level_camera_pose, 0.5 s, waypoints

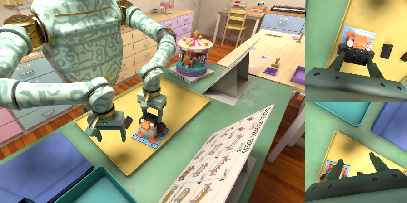R -159 484 395, 0 100 1, -100 0 2, 79. L -10 498 522, -1 100 0, -86 0 50, 64. Base. Camera 598, -1 62 78, 100 1 0
R460621349500600501400500502079 L498625381499600500414500550064 B500500500

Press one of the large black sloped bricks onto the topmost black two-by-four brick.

R462626362500600501416500554079 L498618382499600500414499550074
